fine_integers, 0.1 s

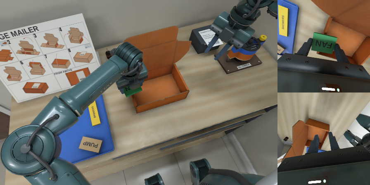R 499 -169 227, 0 25 -97, -86 -49 -13, 30. L 517 134 126, 13 2 -99, 14 -99 0, 68. Base. Camera 196 174 678, 46 -10 -88, -29 -96 -5
49938,-16889,22702,-25270,14469,1866,3032,51689,13405,12643,-31148,-2161,-2006,6840,0,0,0

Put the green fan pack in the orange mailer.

49953,-16902,22680,-25265,14466,1872,3032,52274,7138,12543,-31238,-1210,-2014,6635,-2,-4,-3
